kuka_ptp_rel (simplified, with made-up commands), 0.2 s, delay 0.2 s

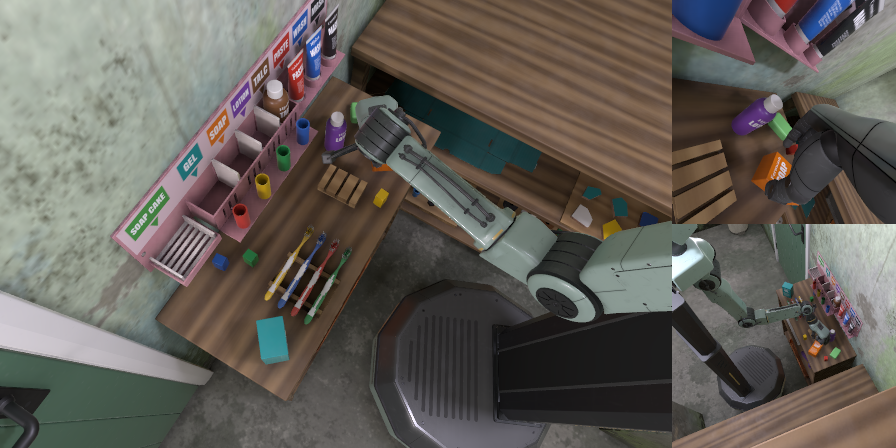R joints 35 7 86 -35 -75 42, 420 -374 816, -24 -5 -97, 20 -98 0, 41, tips 20 14 149, 19 97 150, 8 52 90, -14 49 80. Torso joints 745. Camera 504 155 1654, -3 -37 -93, -99 -11 7

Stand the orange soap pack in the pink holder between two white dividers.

PTP_REL {A1 -0.02, A2 0.16, A3 -3.02, A4 -1.03, A5 2.11, A6 1.98}
GRIP(39.0)
SET_thumb({thumb_x 0.0, thumb_y 1.9, thumb_z 0.0})
SET_index({index_x 0.0, index_y -1.8, index_z 0.0})
